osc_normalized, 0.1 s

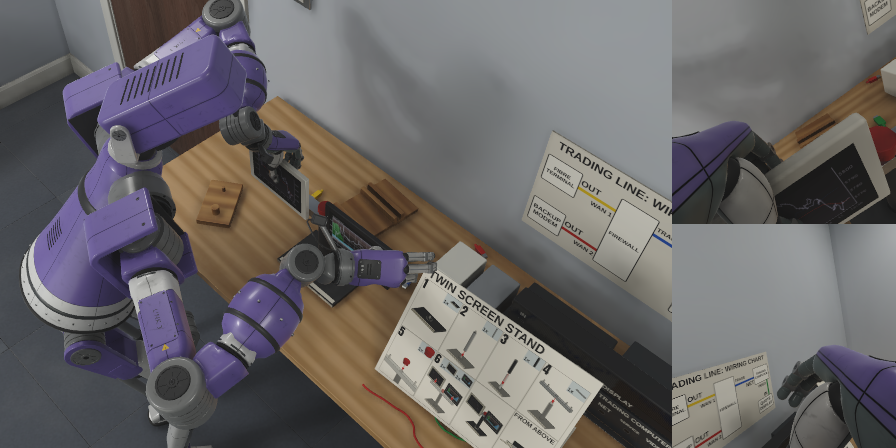R 511 -364 1216, 75 31 -58, 60 -69 41, 58, tips 15 11 124, 24 83 126, 6 84 125, -10 40 66. L 387 65 1054, -1 -2 -100, -91 -42 2, 36, tips 15 -21 124, 21 -72 125, 3 -72 125, -12 -72 122. Base. Camera 74 -1102 2320, 23 60 -77, 95 -32 3

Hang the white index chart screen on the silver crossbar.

[0.000, 0.000, 0.000, 0.000, 0.000, 0.000, -0.20, 0.000, 0.000, 0.000, 0.000, 0.000, 0.000, 0.000, 0.000, 0.000, 0.000, 0.000, 0.000, 0.009, 0.003, -0.006, 0.000, -0.001, 0.014, 0.56, 0.000, 0.000, 0.000, 0.000, 0.000, 0.000, 0.000, 0.000, 0.000, 0.000, 0.000, 0.000, 0.000, 0.000, 0.000]
